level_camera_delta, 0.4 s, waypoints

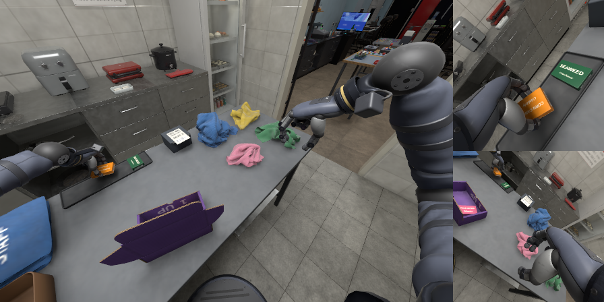R 188 269 313, 0 100 0, -75 0 66, 41, tips 15 19 124, 23 75 125, 6 75 125, -10 41 66, -21 39 59. L -543 515 418, -1 100 0, 36 0 -93, 50, tips 15 -14 125, 24 -80 125, 6 -80 125, -10 -42 56, -22 -42 51. Base. Camera 1415, 0 70 72, 100 0 0

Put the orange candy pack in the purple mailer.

R501500499500500500501t501501500i500500500m500500500r500500500l500500500 L529438480498518500485t501489499i499506500m500506499r500500500l500500500 B500500500
